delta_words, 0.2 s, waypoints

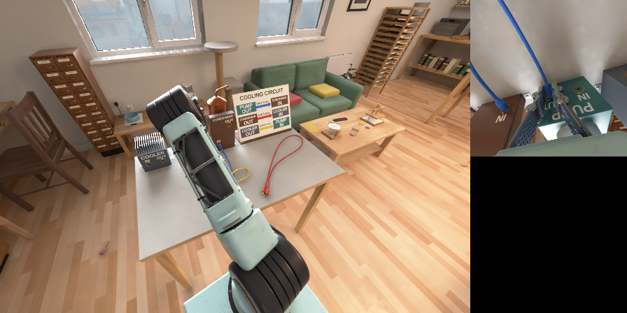R -199 638 716, -12 96 27, -92 0 -39, 16. Base. Camera 704, 0 69 73, 100 0 0

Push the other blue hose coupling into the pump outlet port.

R left 6 up 2 away 16 tipaway 2 close 16
